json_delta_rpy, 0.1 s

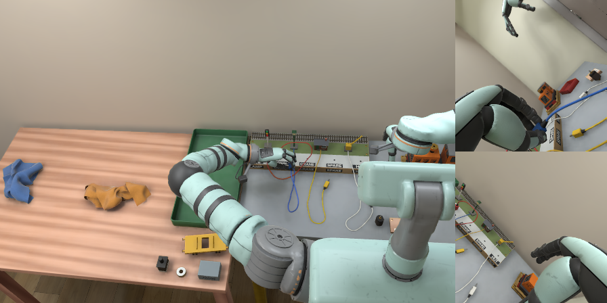R 403 -40 327, 0 0 -100, 100 0 0, 81, tips 13 -10 103, 18 89 104, 3 90 105. L 510 215 121, 11 -58 -81, -13 80 -59, 7, tips 13 -30 104, 18 -49 105, 4 -50 105. Camera -347 192 1236, 62 16 -77, 11 -99 -11

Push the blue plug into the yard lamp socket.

{"left": {"position": {"x": 0.3, "y": 6.2, "z": 0.0}, "rotation": {"roll": -3.0, "pitch": 1.6, "yaw": 2.2}, "grip": 0.00}}
